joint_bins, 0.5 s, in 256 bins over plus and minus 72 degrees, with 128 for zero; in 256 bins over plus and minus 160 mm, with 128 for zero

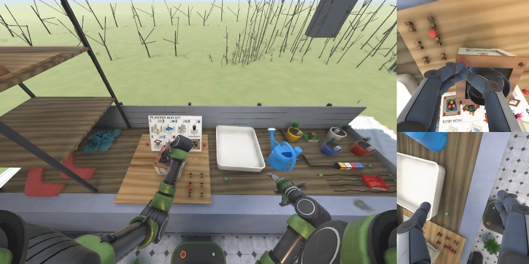R joints 46 -23 142 43 -76 119, 372 -390 254, 37 -18 -91, -91 -29 -31, 124, tips 0 -71 145, 12 70 147, -12 70 147. L joints -18 16 98 -43 -110 -105, 546 143 197, 0 0 -100, 28 96 0, 0, tips 0 2 143, 12 -3 146, -12 -3 145. Torso joints 840. Base. Head 0 46. Camera 114 -1 928, 70 0 -72, 0 -100 0

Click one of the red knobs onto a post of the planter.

128 128 128 128 128 128 250 128 128 128 128 128 128 128 128 128 128 127 125 129 130 130 0 128 131 129 128 125 129 128 125 129 128 128 128 128 128 128
